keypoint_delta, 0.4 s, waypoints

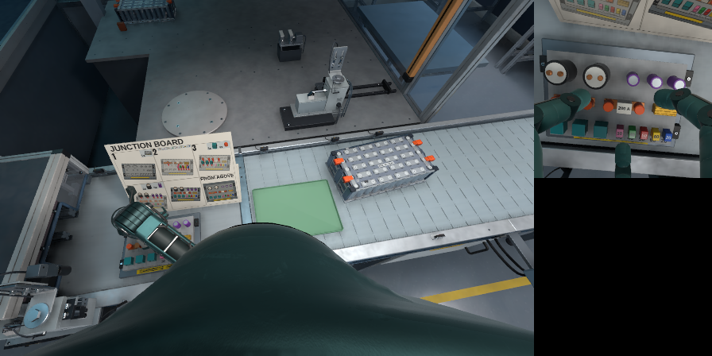R -378 717 223, -4 99 14, 97 7 -25, 74, tips 0 -46 153, 39 23 153, -39 23 153. Base. Camera 855, 0 87 50, 100 0 0

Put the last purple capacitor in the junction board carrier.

R502484454434468556539506539t500471500i526515499m473516499 B500500500
